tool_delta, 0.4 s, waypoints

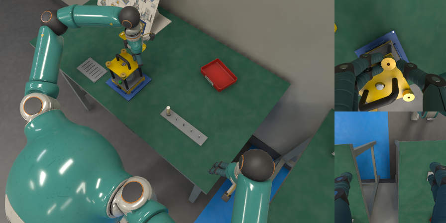R 184 764 138, 0 100 1, -76 -1 65, 126, tips 0 -75 146, 12 74 147, -12 74 147. L -142 816 662, 0 100 0, 32 0 -95, 21, tips 0 19 145, 12 -20 146, -12 -19 146. Base. Camera 968, -2 89 46, 100 2 0

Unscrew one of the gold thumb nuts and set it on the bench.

R500500500i500500500 L498499500500501598503t500502500i500499500m500499500 B500500500
